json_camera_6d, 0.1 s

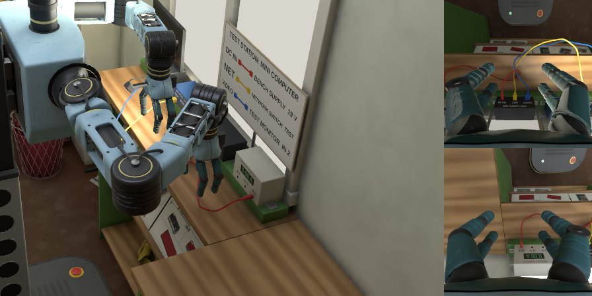R -53 72 1585, -10 80 59, -45 -57 69, 70, tips 19 -43 131, 19 43 131, -19 43 131, -19 -42 131. L -174 -79 1770, -10 80 59, -46 -56 69, 69, tips 19 43 131, 19 -43 131, -19 -43 131, -19 43 131. Base. Camera 1168, 10 -80 -59
{"right": {"position": [-0.053, 0.072, 1.585], "rotation": [-0.887, 0.195, -0.419, -0.450, -0.565, 0.691], "gripper": 0.070, "thumb": [0.019, -0.043, 0.131], "index": [0.019, 0.043, 0.131], "middle": [-0.019, 0.043, 0.131], "ring": [-0.019, -0.042, 0.131]}, "left": {"position": [-0.174, -0.079, 1.770], "rotation": [-0.884, 0.199, -0.423, -0.456, -0.565, 0.688], "gripper": 0.069, "thumb": [0.019, 0.043, 0.131], "index": [0.019, -0.043, 0.131], "middle": [-0.019, -0.043, 0.131], "ring": [-0.019, 0.043, 0.131]}, "base": [0.000, 0.000, 0.000]}

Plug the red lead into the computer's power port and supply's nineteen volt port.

{"done": true}
